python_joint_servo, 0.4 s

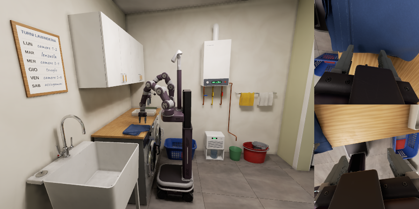R joints 7 -7 23 113 0 50 -8, 352 -228 1124, 1 0 -100, 1 -100 0, 94. L joints -28 28 26 103 -5 21 121, 390 20 939, 5 1 -100, 100 -3 5, 60. Torso joints 768. Base. Camera -65 1630 1484, 16 -97 -19, -99 -16 -3
right.servo_j([0.130, -0.115, 0.403, 1.966, -0.003, 0.880, -0.134])
right.gripper.move(0.094)
left.servo_j([-0.492, 0.482, 0.455, 1.799, -0.093, 0.368, 2.114])
left.gripper.move(0.060)
torso.move(0.768)
base.move(0.000, 0.000, 0.000)

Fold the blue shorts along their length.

left.servo_j([-0.342, 0.592, 0.365, 1.629, -0.135, 0.576, 2.007])
left.gripper.move(0.064)
